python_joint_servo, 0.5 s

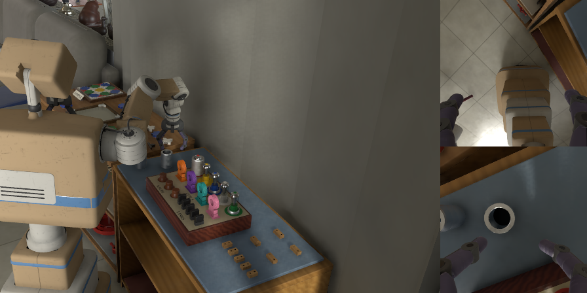R joints 110 -7 129 54 62 27 -59, 563 -338 122, 16 2 -99, 13 -99 0, 66, tips 0 -42 146, 0 41 146. L joints 132 -3 -113 80 -73 42 -99, 404 70 255, 0 0 -100, 0 -100 0, 126, tips 0 75 146, 0 -74 147. Torso joints 396. Base. Camera -1255 -582 1079, 89 2 -46, 5 -100 6
right.servo_j([1.915, -0.120, 2.251, 0.950, 1.088, 0.463, -1.029])
right.gripper.move(0.066)
right.move_thumb(0.000, -0.042, 0.146)
right.move_index(0.000, 0.041, 0.146)
left.servo_j([2.307, -0.044, -1.965, 1.402, -1.278, 0.735, -1.723])
left.gripper.move(0.126)
left.move_thumb(0.000, 0.075, 0.146)
left.move_index(0.000, -0.074, 0.147)
torso.move(0.396)
base.move(0.000, 0.000, 0.000)

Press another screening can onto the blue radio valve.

right.servo_j([1.832, -0.151, 2.233, 0.815, 1.052, 0.425, -0.813])
right.gripper.move(0.067)
left.servo_j([2.306, -0.043, -1.964, 1.403, -1.277, 0.735, -1.722])
